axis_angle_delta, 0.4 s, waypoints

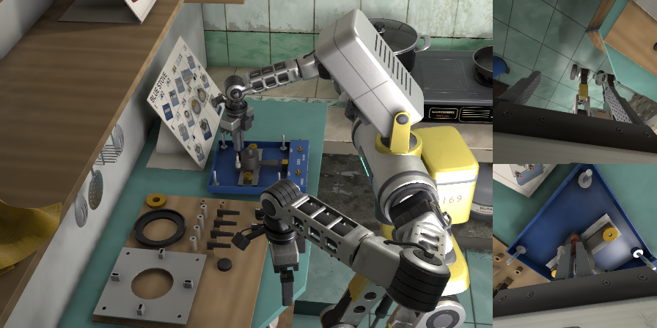R 364 -534 94, 0 1 -100, -67 -74 -1, 6. L 340 250 321, 0 0 -100, 0 -100 0, 110. Base. Camera 467 1188 1338, -6 -79 -61, -99 11 -5

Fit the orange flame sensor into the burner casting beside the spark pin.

right position: 0.0 0.0 -1.1; rotation: -0.87 -0.50 -0.03 0.5; gripper: 0.0
left position: 0.0 0.0 0.0
base: 0.0 0.0 0.0
